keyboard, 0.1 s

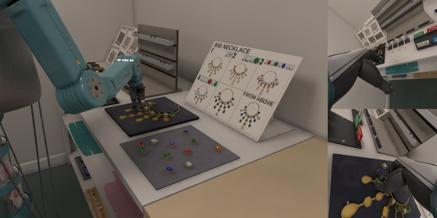R -106 391 957, 0 100 0, 28 0 96, 8, tips 16 30 124, 16 63 126, 7 44 66. L -602 179 1129, 0 100 0, -51 0 -86, 96, tips 15 12 123, 21 -106 124, 4 -106 125. Base. Camera 418, 0 39 92, 100 0 0

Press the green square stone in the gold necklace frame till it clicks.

R> d1 r3 w1 z6 thumb 0 2 0
